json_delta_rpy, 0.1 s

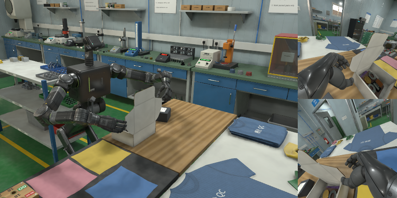R 592 -236 1037, -6 90 -44, 100 7 0, 40, tips 15 20 124, 21 75 126, 4 75 125, -13 75 121, -27 77 109. L 517 215 1036, -6 -76 -64, -97 19 -12, 39, tips 15 -20 124, 21 -75 125, 4 -74 125, -12 -75 122, -27 -77 109. Base. Camera 1515 -1076 1659, -61 71 -36, 76 65 1

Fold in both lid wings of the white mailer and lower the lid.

{"right": {"position": {"x": 0.0, "y": 0.9, "z": 0.4}}, "left": {"position": {"x": 9.5, "y": 1.4, "z": 0.4}, "rotation": {"roll": -2.1, "pitch": 1.5, "yaw": 2.2}, "grip": 0.42}}
